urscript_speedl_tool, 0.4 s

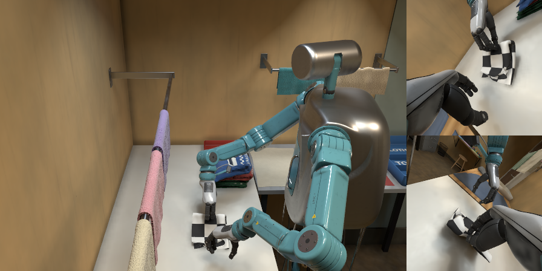R 31 911 1132, 0 100 -1, -4 -1 -100, 0, tips 17 41 123, 22 55 124, 4 55 124. L 69 917 944, -5 100 2, 88 5 -47, 50, tips 15 -14 124, 21 -79 126, 4 -79 125. Base. Camera 986, 0 45 89, 100 0 0

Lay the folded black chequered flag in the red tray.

speedl(in_tool([0.001, 0.006, -0.084, -0.04, -0.01, 0.07]), a=5) # right
rq_move(255) # right
set_thumb([0.000, 0.000, 0.000]) # right
set_index([0.000, 0.000, 0.000]) # right
set_middle([0.000, 0.000, 0.000]) # right
speedl(in_tool([0.000, 0.000, 0.000, 0.00, 0.00, 0.00]), a=5) # left
rq_move(123) # left
set_thumb([0.000, 0.000, 0.000]) # left
set_index([0.000, 0.000, 0.000]) # left
set_middle([0.000, 0.000, 0.000]) # left
set_base([0.000, 0.000, 0.000])
